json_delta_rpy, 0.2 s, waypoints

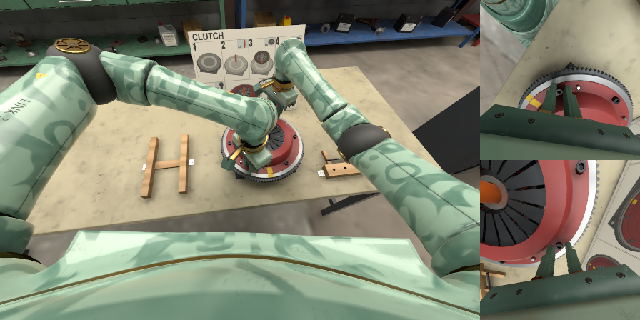R 582 -119 82, 1 0 -100, 81 58 1, 21. L 356 -23 83, 0 0 -100, 81 59 0, 15. Base. Camera 127 1 529, 49 1 -87, 2 -100 0

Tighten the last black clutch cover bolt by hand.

{"right": {"position": {"x": 2.3, "y": 1.7, "z": -0.2}, "rotation": {"roll": -0.5, "pitch": 0.2, "yaw": 24.9}, "grip": 0.25}, "left": {"position": {"x": -1.8, "y": -2.2, "z": -0.5}, "rotation": {"roll": 0.0, "pitch": 0.0, "yaw": 24.8}, "grip": 0.23}}
